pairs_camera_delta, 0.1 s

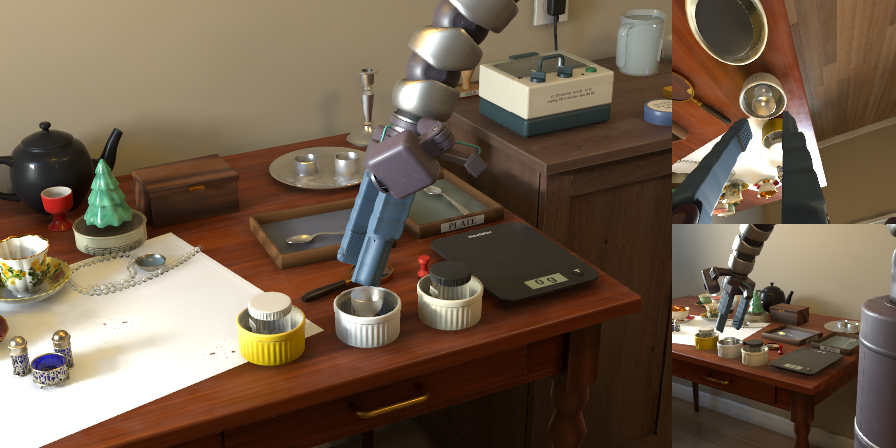R 39 65 1438, -30 93 21, 27 29 -92, 57. Camera 1515, -3 -91 -42

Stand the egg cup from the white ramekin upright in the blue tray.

position x=+4 y=+1 z=+2 rotation rx=+0.1 ry=+0.1 rz=-0.6
